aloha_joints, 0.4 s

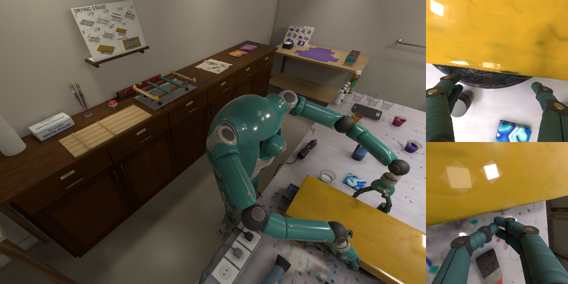R joints 74 39 -69 73 63 -51 48, 644 -95 83, 46 26 -85, 87 3 48, 0, tips 0 -5 144, 12 3 146, -12 3 146. L joints 73 47 -60 55 -90 78 -147, 601 265 90, 4 -21 -98, -97 -23 1, 121, tips 0 70 146, 12 -69 147, -12 -69 147. Torso joints 480. Base. Camera 483 -699 1007, -55 50 -67, 67 74 0
[1.281, 0.825, -1.054, 0.958, -1.575, 1.358, -2.568, 0.96, 0.000, 0.070, 0.146, 0.012, -0.069, 0.147, -0.012, -0.069, 0.147, 1.287, 0.689, -1.198, 1.283, 1.102, -0.893, 0.843, 0.00, 0.000, -0.005, 0.144, 0.012, 0.003, 0.146, -0.012, 0.003, 0.146, 0.480, 0.000, 0.000, 0.000]

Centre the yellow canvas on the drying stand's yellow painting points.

[1.254, 0.769, -1.068, 0.896, -1.592, 1.305, -2.593, 0.96, 0.000, 0.070, 0.145, 0.012, -0.069, 0.147, -0.012, -0.069, 0.147, 1.251, 0.635, -1.210, 1.223, 1.062, -0.849, 0.842, 0.00, 0.000, -0.005, 0.144, 0.012, 0.002, 0.145, -0.012, 0.003, 0.146, 0.480, 0.000, 0.000, 0.001]
